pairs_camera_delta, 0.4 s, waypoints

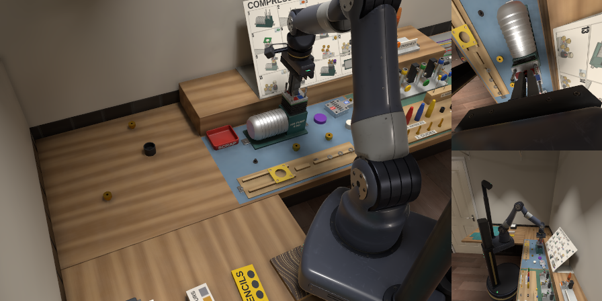R 202 -181 1326, -1 71 71, -40 -65 65, 6. Base. Camera 964, 1 -71 -71

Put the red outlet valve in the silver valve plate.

position x=+0 y=+4 z=+3 grip=-1 | base forward=+0 left=+0 turn_left=+0.0
